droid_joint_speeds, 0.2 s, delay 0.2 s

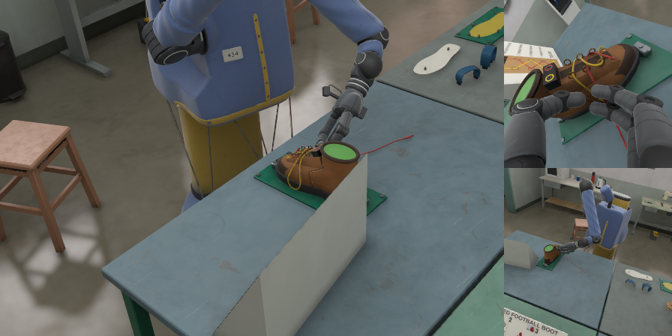R joints 139 -15 -138 106 -82 22 27, 734 -77 886, 32 -75 -57, -75 16 -64, 6, tips 0 -15 158, 15 14 160, -15 14 160. Torso joints 406. Base. Camera 1942 -880 1911, -73 35 -59, 49 87 -9

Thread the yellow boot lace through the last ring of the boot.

[0.00, 0.02, -0.01, 0.02, 0.01, -0.02, 0.01, 0.96, 0.000, 0.000, 0.000, 0.000, 0.000, 0.000, 0.000, 0.000, 0.000, 0.000, 0.000, 0.000, 0.00]
